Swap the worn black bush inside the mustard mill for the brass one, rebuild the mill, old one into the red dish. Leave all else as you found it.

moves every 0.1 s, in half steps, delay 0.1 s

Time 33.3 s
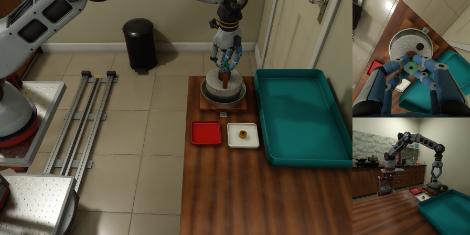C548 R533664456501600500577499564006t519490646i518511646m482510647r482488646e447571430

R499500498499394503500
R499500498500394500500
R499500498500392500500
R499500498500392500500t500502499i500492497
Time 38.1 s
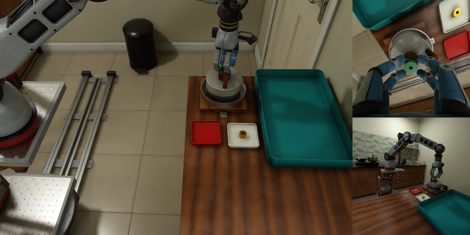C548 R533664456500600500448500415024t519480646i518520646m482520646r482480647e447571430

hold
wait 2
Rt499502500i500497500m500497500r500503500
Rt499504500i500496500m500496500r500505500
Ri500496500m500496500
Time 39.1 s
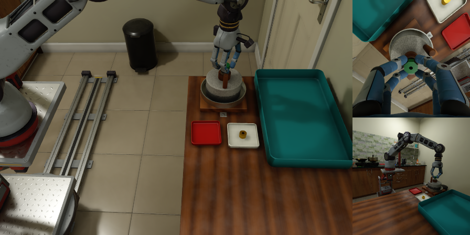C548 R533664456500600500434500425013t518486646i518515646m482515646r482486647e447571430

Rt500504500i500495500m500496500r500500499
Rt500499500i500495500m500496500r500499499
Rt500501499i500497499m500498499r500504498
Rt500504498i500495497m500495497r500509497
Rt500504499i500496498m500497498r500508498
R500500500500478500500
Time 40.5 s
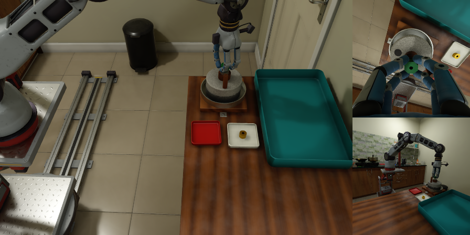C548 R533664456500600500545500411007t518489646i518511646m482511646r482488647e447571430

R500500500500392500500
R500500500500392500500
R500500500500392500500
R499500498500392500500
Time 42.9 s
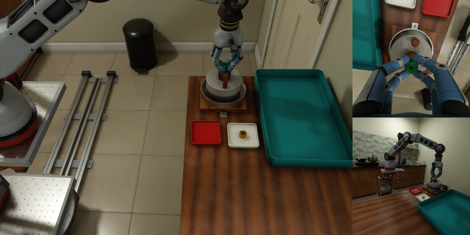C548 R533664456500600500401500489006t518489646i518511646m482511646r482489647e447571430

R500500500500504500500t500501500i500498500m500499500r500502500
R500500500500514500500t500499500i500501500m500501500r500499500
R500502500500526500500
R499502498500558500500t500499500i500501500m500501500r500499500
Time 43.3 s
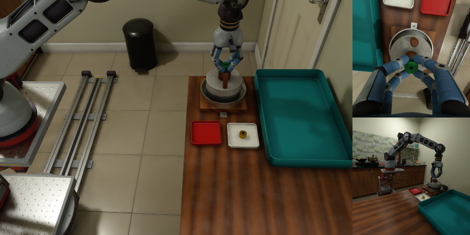C548 R533663456500600500400500495008t519488646i518512646m482512646r482488647e447571430

R499500498499588498500t500499500i500502500r500499500
R500500500499602498500t500497500i500504500m500502500r500496500
R500500500500606500500t500493499i500507500m500506499r500491499
R500500500500606500500t500494500i500507500m500506500r500491499
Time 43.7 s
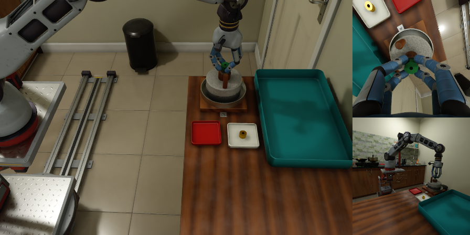C548 R533664456500600500423500563016t519484646i518516646m482515646r482484647e447571430

R500500500500606500500i500504500r500495500
R500500500500606500500
R500500500500606500500r500501500
R500498500500606500500r500501500
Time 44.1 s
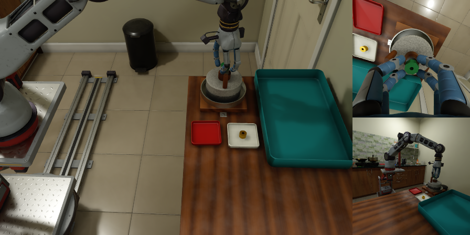C548 R533664456500600500480500598023t519480646i518520646m482519646r482479646e447571430

R500500500500604500500
R500500500500604500500
R500500500500606500500
R500500500500606500500
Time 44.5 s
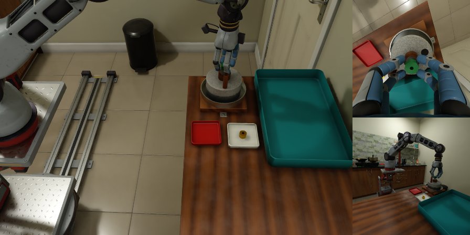C548 R533664456500600500554500584023t519480646i518520646m482520646r482480646e447571430

R500500500500606500500
R500500500500606500500
R500500500500606500500
R500500500499606498500
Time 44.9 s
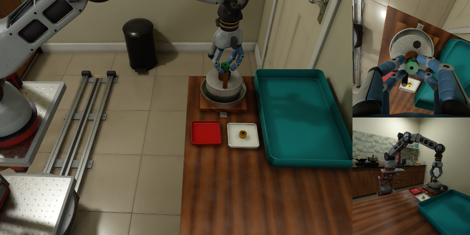C548 R533664456500600500598500521023t519480646i518520646m482520646r482480646e447571430

R500500500499606498500
R501500502500604500500
R500500500500604500500
R500500500500606500500
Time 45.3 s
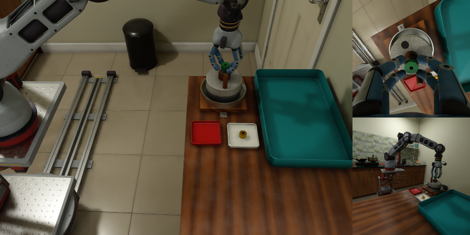C548 R533664456500600500585500447023t519480646i518520646m482520646r482480646e447571430

R500500500500606500500
R500502500500606500500
R500500500499606498500
R500498500499606498500
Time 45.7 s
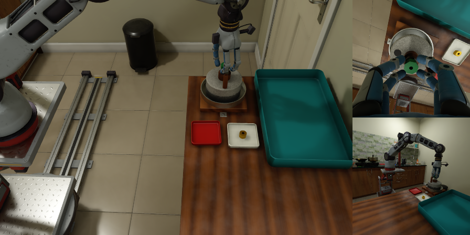C548 R533664456500600500522500402023t519480646i518520646m482520646r482480646e447571430

R500500500500606500500
R500500500500606500500
R500500500500598500500
R500498500500562500500
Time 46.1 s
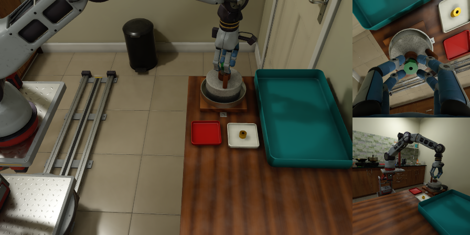C548 R533664456500600500447500415023t519480646i518520646m482520646r482480646e447571430

R500500500
hold
R500500500500500500500
hold
Rt500501500i500499500m500499500r500501500
Rt500505500i500496500m500496500r500504500
hold
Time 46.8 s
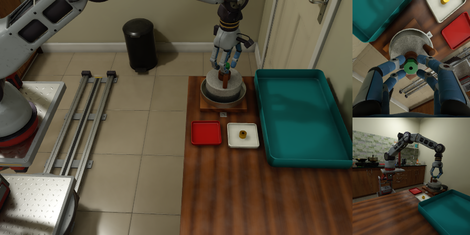C548 R533664456500600500433500426023t519480646i518520646m482519646r482480646e447571430

Rt500505500i500496500m500496500r500504500
Rt500505500i500496500m500496500r500505500
Rt500505500i500496500m500496500
Rt500505500i500496500m500496500r500505500
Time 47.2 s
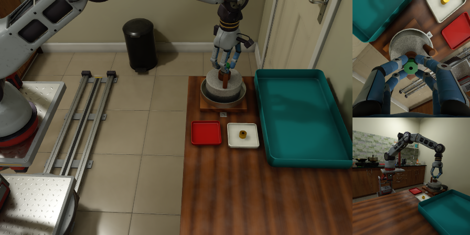C548 R533664456500600500433500426013t519486647i518515646m482515646r482484646e447571430

Rt500499500i500496500m500496500r500505500
Ri500496500m500498500r500502500
Rt500502499i500499500m500499500
Rt500507498i500496498m500495498r500506497
Rt500508498i500495498m500494498r500508497
R500502500500492500500
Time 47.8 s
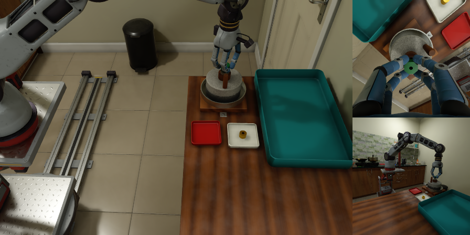C548 R533664456500600500433500426006t519489647i518511646m482512647r482488647e447571430

R500500500500454500500t500504498i500497498m500496498r500505498
R500500500500412500500i500496498m500496498
R500500500500392500500t499503499
R500500500500388500500
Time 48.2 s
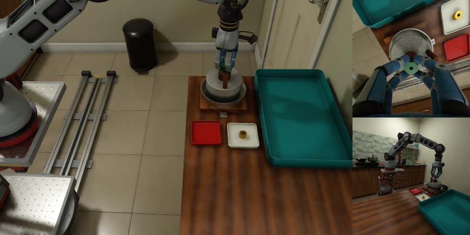C548 R533664456500600500470500405005t519490646i518512646m482511646r482488646e447571430

R500500500500388500500i500495498r500506498
R499500498500388500500t500504499i500494498m500495499r500507498
R499500498500388500500t500504498m500495498
R499500498500388500500
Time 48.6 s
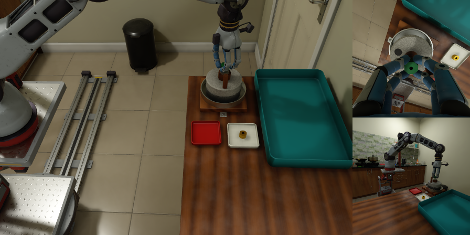C548 R533664456500600500549500413005t519490647i518512646m482511646r482488647e447571430

R500500500500388500500r500507497
R500500500500388500500
R500500500500388500500
R499500498500388500500
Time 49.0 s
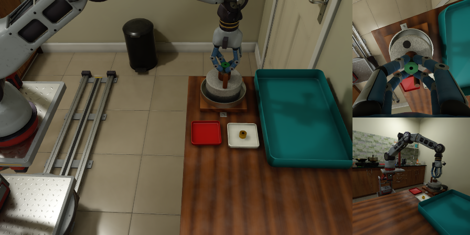C548 R533664456501600500597499477005t519490646i518512646m482511646r482489646e447571430

R499500498498388501500
R500500500498388501500
R500500500501388502500
R500500500501386502500
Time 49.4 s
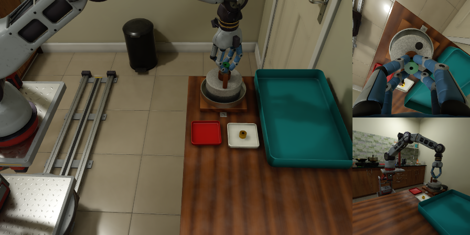C548 R533664456500600500583500556005t519491646i518512646m482511646r482489646e447571430

R500500500500386500500
R500500500500388500500
R500500500500388500500
R500502500500388500500
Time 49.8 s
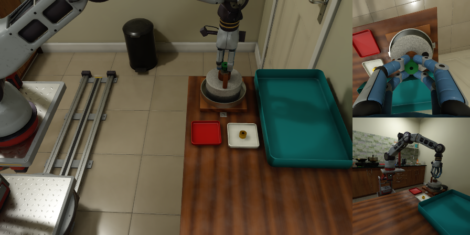C548 R533664456500600500514500599005t519491646i518512646m482511646r482489646e447571430

R500500500500388500500
R500500500500396500500
R500498500500434500500t499503499i501493497
R500496500500474500500
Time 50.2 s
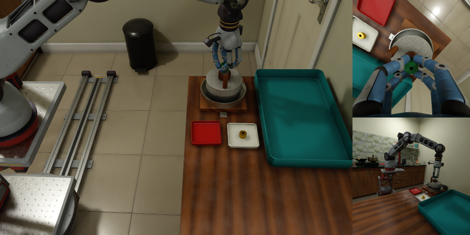C548 R533664456500600500442500581005t519491646i518512646m482511646r482489646e447571430

R500492500
R500490500
hold
R500498500
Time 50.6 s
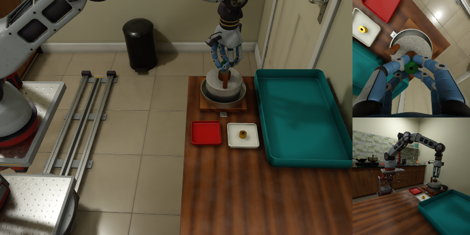C548 R533662456500600500438500578005t519490646i518511646m482511646r482489646e447571430

hold
hold
hold
hold
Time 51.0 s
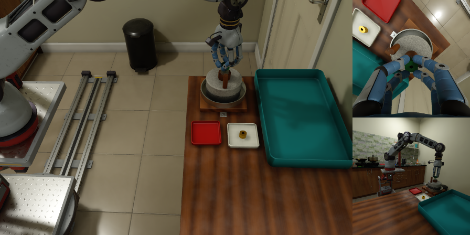C548 R533662456500600500438500578005t519490646i518511646m482511646r482489646e447571430

hold
R500502500500502500500t500502499i500497499m500497499r500503499
R500504500500504500500t500499500i500499500m500499500r500501500
R500508500500512500500i500501500m500501500r500499500
R500512500500524500500t500499500r500499500
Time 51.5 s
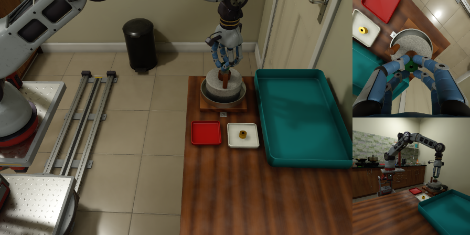C548 R533662456500600500440500580006t519489647i518511646m482512646r482489646e447571430

R500512500500556500500t500499500i500502500m500501500r500498500
R500506500500588500500t500499500m500501500
R500502500500602500500t500495500i500506500m500504500r500494500
R500500500500604500500t500492499i500510500m500508499r500491500
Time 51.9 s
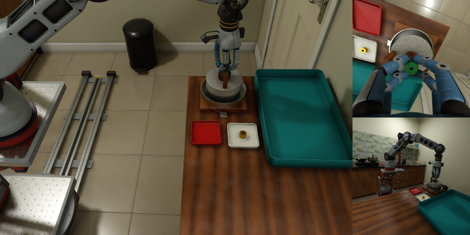C548 R533664456500600500483500599010t519487647i518513646m482514646r482487646e447571430

R500498500500604500500t500493500i500511501m500506500r500490500
R500498500500604500500i500505501m500503500r500496500
R500500500500604500500i500500501r500500501
R500500500500604500500i500497500r500502500
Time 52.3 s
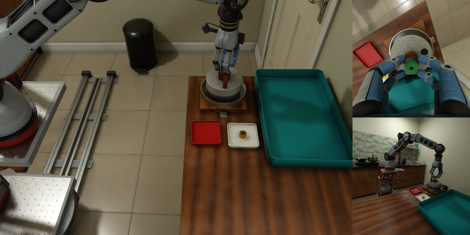C548 R533664456500600500556500583027t519480647i518523647m482520646r482478646e447571430

R500500500500606500500
R500500500500606500500r500501500
R500500500500604500500
R500500500500604500500
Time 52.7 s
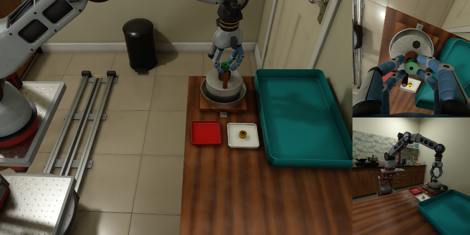C548 R533664456500600500598500519024t519480647i518520646m482520646r482480647e447571430

R500500500500604500500
R500500500500604500500
R500500500500604500500
R500500500500604500500
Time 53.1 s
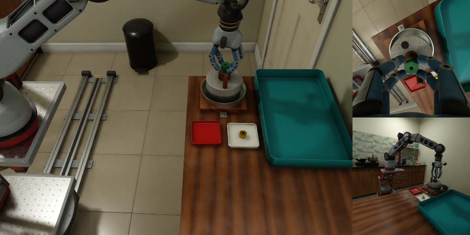C548 R533664456500600500584500446024t519480647i518520646m482520646r482480647e447571430

R500500500499604498500
R500500500497604499500
R500500500500606500500
R500502500500606500500
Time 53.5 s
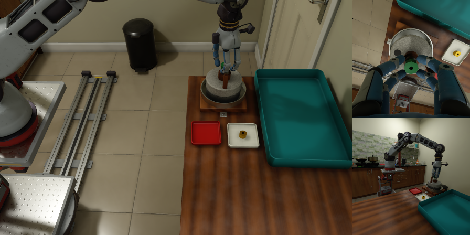C548 R533664456500600500523500403024t519480647i518520646m482520646r482480647e447571430

R500500500500604500500
R500500500500604500500
R500500500500604500500
R500500500500598500500
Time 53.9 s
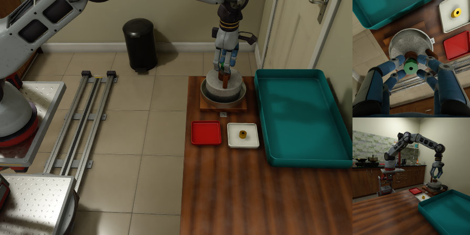C548 R533664456500600500448500415024t519480647i518520646m482520646r482480647e447571430

R500500500500562500500
hold
hold
R500500500500500500500
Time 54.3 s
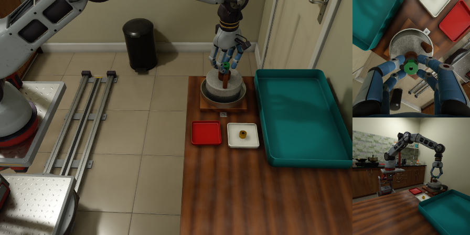C548 R533664456500600500420500439024t519480647i518520646m482520646r482480647e447571430

hold
Rt499502500i500499500m500499500r500502500
Rt499505500i500495500m500496500r500505500
Rt500505500r500505500
Rt500505500i500495500m500496500r500505500
Rt500505500i500495500m500496500r500505500
Rt500505500i500495500m500496500r500505500
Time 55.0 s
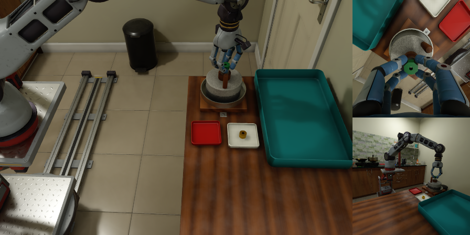C548 R533664456500600500421500439013t518486647i518515647m482516646r482485647e447571430

Rt500505500i500495500m500496500r500506500
Rt500500499i500495500m500496501r500501500
Rt500499499i500500499m500496500r500500499
Rt500505498i500496498m500497498r500506497
R500500500500494500500t500508498i500493497m500495497r500510496
R500500500500462500500t500506498i500495498m500497498r500508497
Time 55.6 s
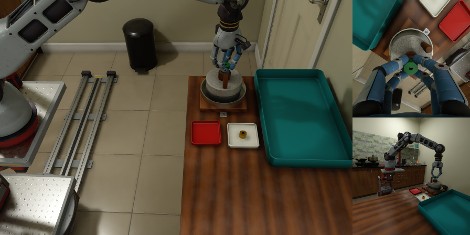C548 R533664456500600500421500439008t518488646i518511646m482512647r482487647e447571430

R500500500500426500500t500504499r500507498
R500500500500408500500i500494498
R500498500500404500500i500492497m500497499r500508497
R500498500500406500500t499501500i500495499m500499500r500506498
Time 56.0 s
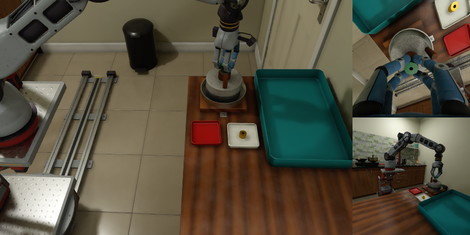C548 R533664456500600500455500411002t519493646i518510646m482509645r482489646e447571430

R500498500500406500500t499500500
R502498499500404500500i500494498m500502501r500507498
R503496501500402500500t497497501i500491497m500504501r500508497
R503496501502402499500
